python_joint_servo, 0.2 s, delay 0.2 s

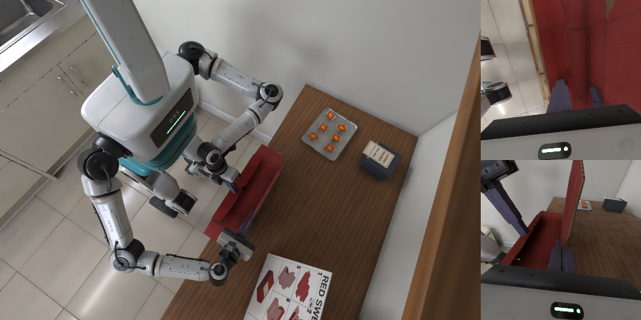R joints 39 38 -42 77 -61 69 -79, 506 -80 815, 0 94 -34, 100 -2 -5, 1. L joints 84 8 -95 114 -121 94 16, 395 -29 815, 41 -1 -91, 91 -1 41, 0. Torso joints 278. Base. Camera 517 -281 1785, -16 36 -92, 87 50 4
right.servo_j([0.686, 0.662, -0.740, 1.341, -1.058, 1.205, -1.375])
right.gripper.move(0.001)
left.servo_j([1.460, 0.140, -1.651, 1.998, -2.116, 1.647, 0.275])
left.gripper.move(0.000)
torso.move(0.278)
base.move(0.000, 0.000, 0.000)

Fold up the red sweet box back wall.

right.servo_j([0.691, 0.658, -0.744, 1.335, -1.056, 1.217, -1.373])
right.gripper.move(0.000)
left.servo_j([1.509, 0.205, -1.582, 2.097, -2.038, 1.694, 0.282])
